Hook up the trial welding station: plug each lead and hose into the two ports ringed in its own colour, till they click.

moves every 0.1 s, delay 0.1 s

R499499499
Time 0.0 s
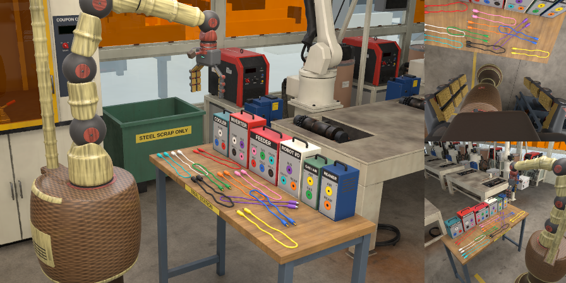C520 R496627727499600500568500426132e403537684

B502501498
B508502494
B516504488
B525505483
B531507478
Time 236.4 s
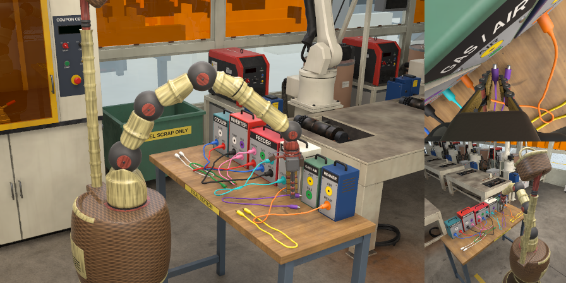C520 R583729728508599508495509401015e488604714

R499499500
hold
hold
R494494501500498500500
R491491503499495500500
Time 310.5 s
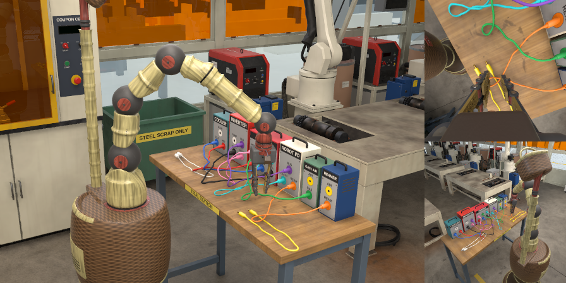C520 R547715703497600509598501519027e461588704

R475497491499481500500
R478497492499483500500
R481498493498485500500
R486499495499489500500
R491498497499494500500
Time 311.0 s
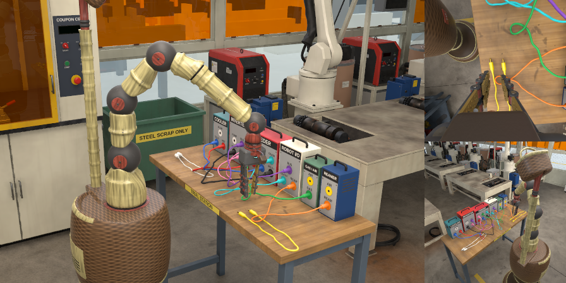C520 R536714699495600506587501549027e453585703

R495498499
R498498500500499500500
hold
hold
hold
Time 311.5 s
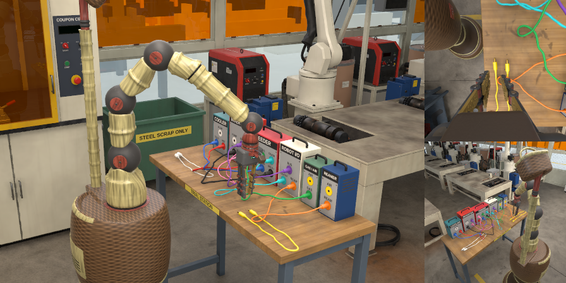C520 R534714698495600505584501554027e452584703

R498522502500499500500
R498544503500497500500
R497554503499497501500
R498545502499498500500
R497534502
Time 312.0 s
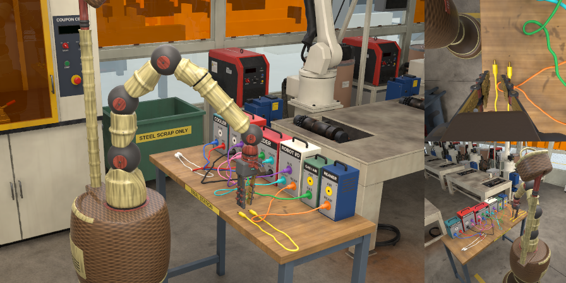C520 R533729699494600505583502556028e460589703

R496524502
R497512501
hold
R499501500500500500490
R499501500500500500490
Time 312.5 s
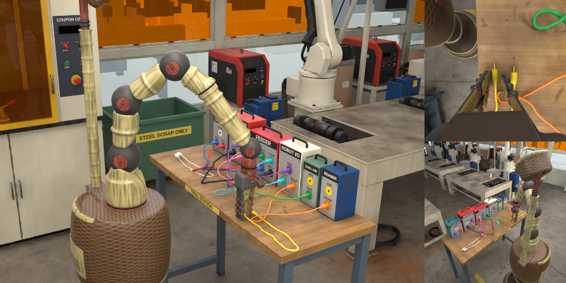C520 R533740699494600504582502557027e466593703

R499501500500500500490
hold
R499500500501499500490
R500500501501499500483
hold
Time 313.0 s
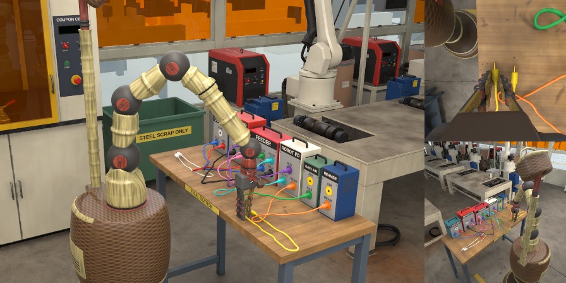C520 R532740699494600504582503557018e466593703

hold
hold
hold
hold
hold
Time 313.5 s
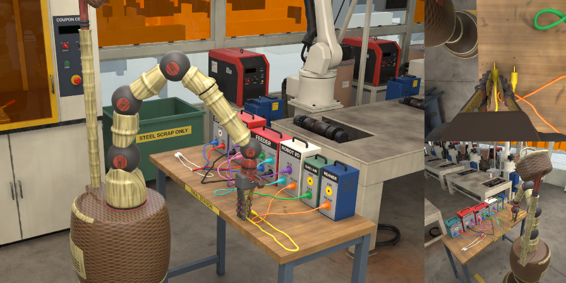C520 R533740699494600504582503557014e466594703

hold
hold
R500498501
R500488500
R500475499
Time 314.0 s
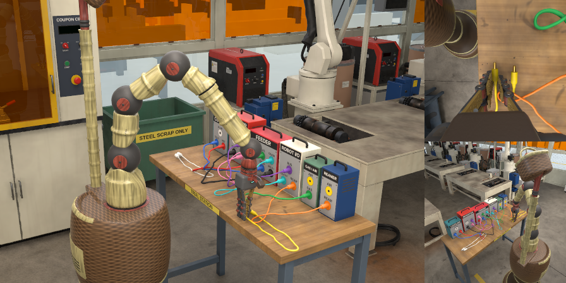C520 R533740699494600504582503557013e466594702

R500466499
R499468499
R500480499
hold
hold
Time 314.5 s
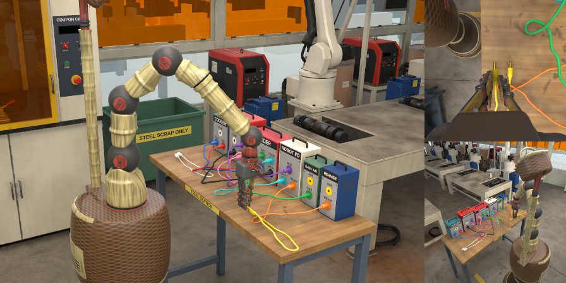C520 R533727699494600505582502557013e459589703

hold
R496493503500503499500
R494487506500506499500
R492480509500509499500
R490476512500512500500
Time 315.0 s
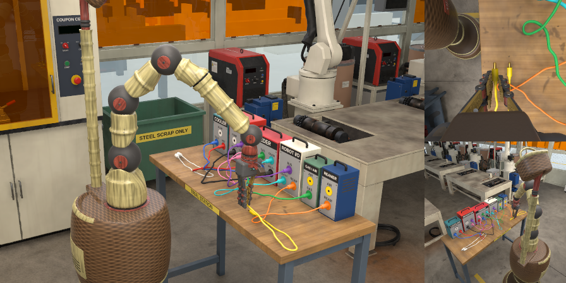C520 R533726700495600505584502554013e457588703

R490470514500516500500
R490466516500519500500
R492467515501520501500
R497470512501520501500
R506475507501520500500
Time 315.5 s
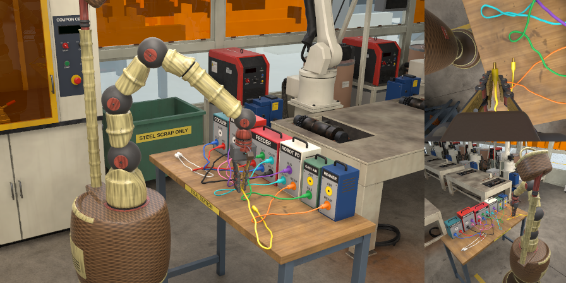C520 R529712707497600506596501528013e445582706

R513481503500520500500
R521487498500519500500
R527492494500519500500
R534496490500520499500
R538499488500520499500
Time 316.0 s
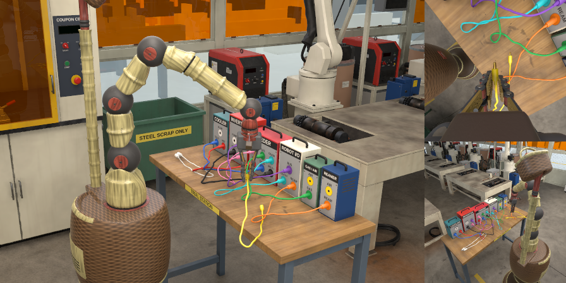C520 R537703708499600507600502493013e447582706

R539500487500520499500
R539501487500520499500
R540500487500520499500
R540500487499520498500
R539500487499520498500
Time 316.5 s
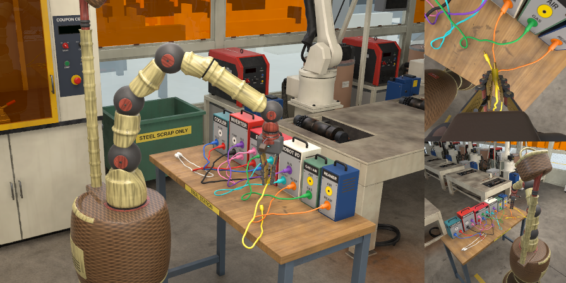C520 R558704701501600507591502459013e463587703

R539501488499520499500
R540500488500520499500
R540501488500519499500
R539505490500518499500
R538508493499516499500
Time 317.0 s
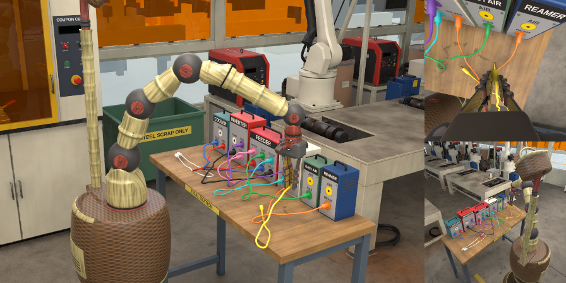C520 R579705694504600506571501430013e479596700

R535510498499513499500
R532510502499510498500
R526510505500507499500
R521509507500504499500
R515506507
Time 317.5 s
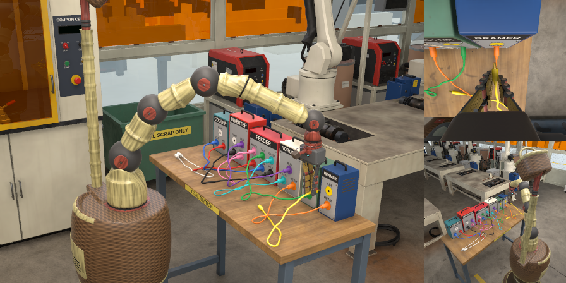C520 R597711693505600504554501416013e494608700

R509503507
R505499505500500499500
R503497503
hold
hold
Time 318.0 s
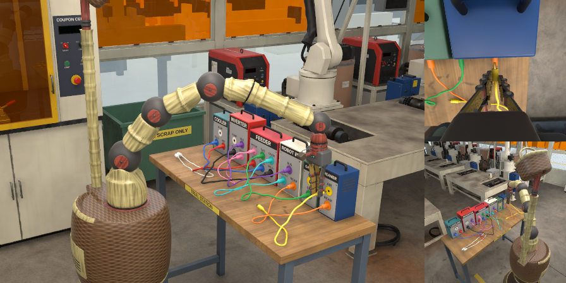C520 R603713696506600504553500415013e498612701

hold
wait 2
R503498503
R507499506500501500500
R510499507
R508499506
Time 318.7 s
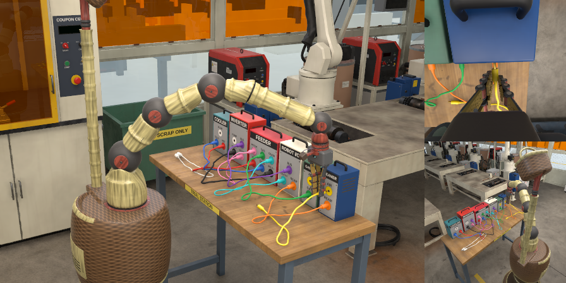C520 R604714697506600504552500415013e500613701

R504498503500500499500
hold
hold
R506496504500500498500
R510495506
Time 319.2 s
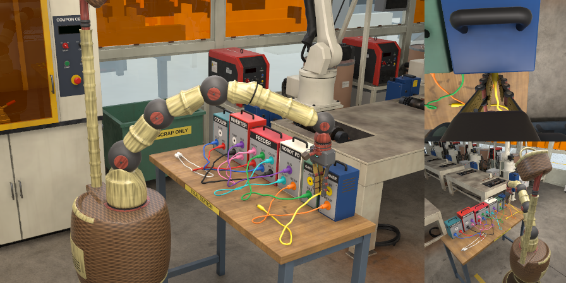C520 R606714698505600504552500415014e501615702

R514494508501500497500
R515493508501500496500
R516492508501501495500
R516491508501501494500
R513491506
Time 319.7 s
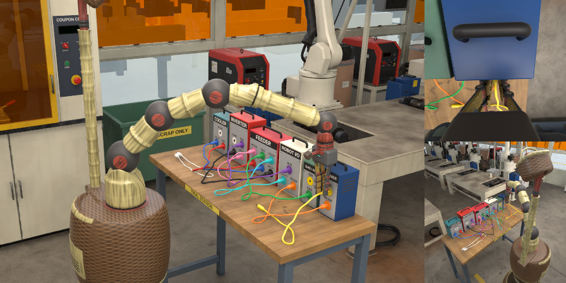C520 R609714699505600503553500415014e505619703

hold
hold
R503495502501501497500
R495499500500501499513
R493500499
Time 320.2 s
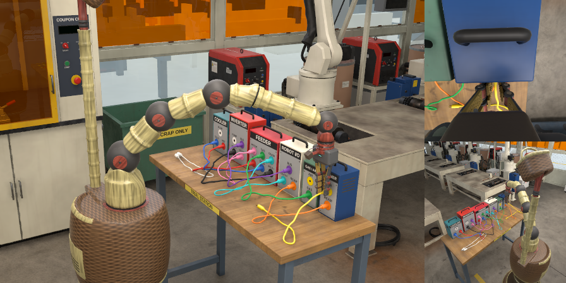C520 R609714699505600503553500415014e505619703

hold
R494500500501501500500
hold
hold
hold
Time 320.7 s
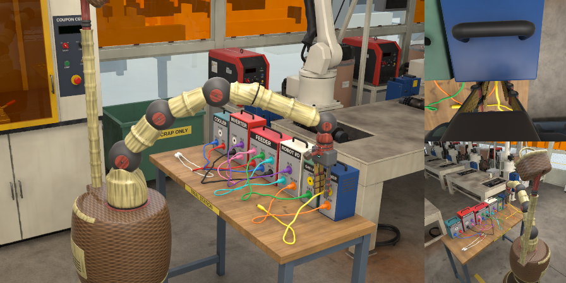C520 R608714699504600503552501415027e503617702

hold
hold
R491477498500498500500
R484460497500495500500
R478460499500490499500
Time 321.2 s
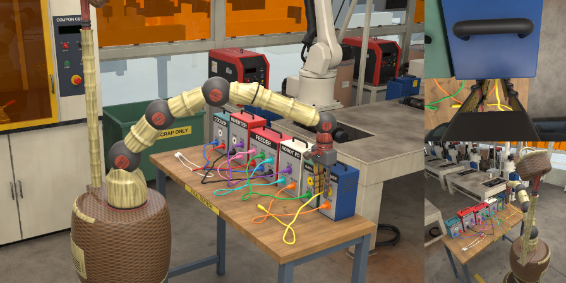C520 R607713699504600504553501415027e502615702

R473481503500485500500
R474497506500481500500
R477502508500480501500
R477504508500480501500
R476502508500481500500
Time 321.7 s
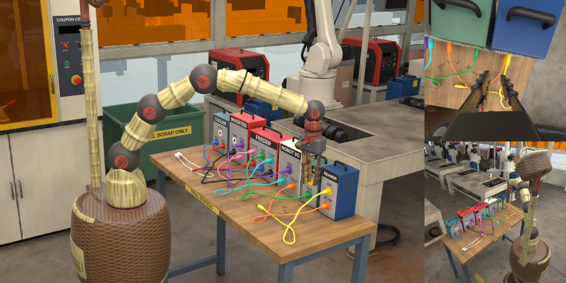C520 R595703700504600505573500432027e491604703

R474502508500481500500
R474501508500481500500
R476501508500481501500
R476501507500481501500
R476500507500480501500
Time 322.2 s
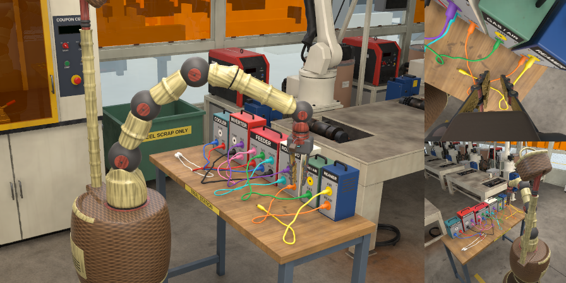C520 R583705704502600506592500460027e483599704

R475500507500480500500
R475501508500481500500
R476502508501481500500
R477503508501481501500
R477505507500481501500
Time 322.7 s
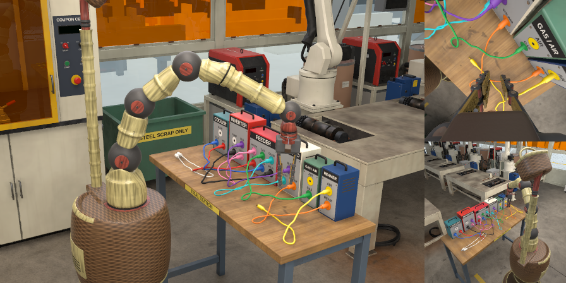C520 R572706708500600507600501494027e476594706

R477506507500481501500
R477507507500480500500
R477508507500480500500
R477509506500481500500
R480507506500484500500
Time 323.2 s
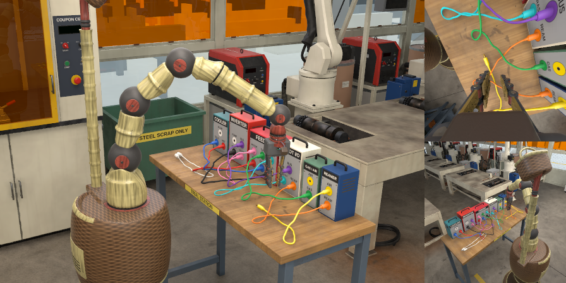C520 R561711712497600506596501529027e470591707

R483506505500486501500
R488504504500490501500
R492502503500494500500
R496500501500497500500
hold
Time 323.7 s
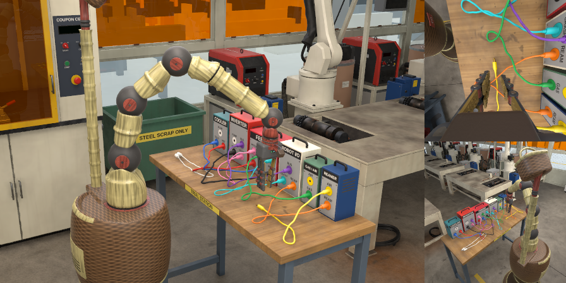C520 R554714714495600505587502549027e467590708

R499498500
hold
hold
R498521501500499499500
R498543502499497499500
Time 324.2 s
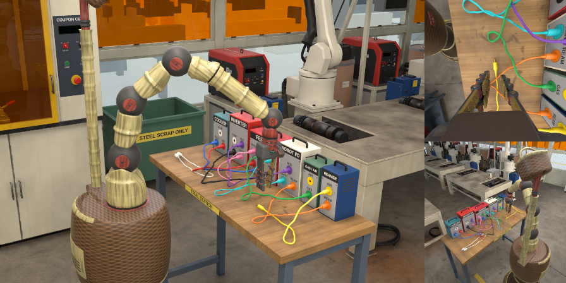C520 R553715714495600505587502550027e467590708

R497554502499496500500
R499545502
R497534502500499499500
R497524502
R497512501
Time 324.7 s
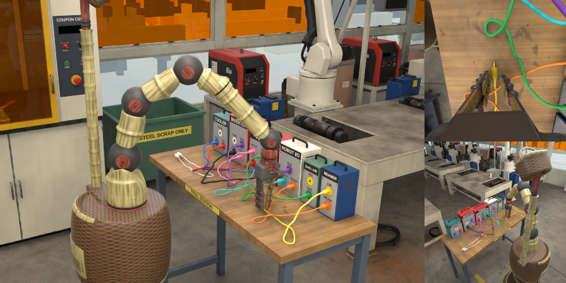C520 R553738715495600504584502554027e477598709

hold
hold
R499500500500500500473
hold
hold
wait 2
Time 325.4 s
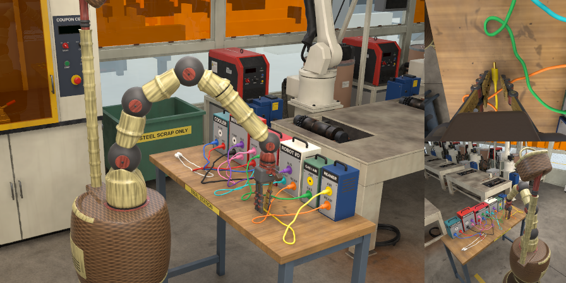C520 R553740715495600504584502554027e478600709

hold
hold
hold
hold
hold
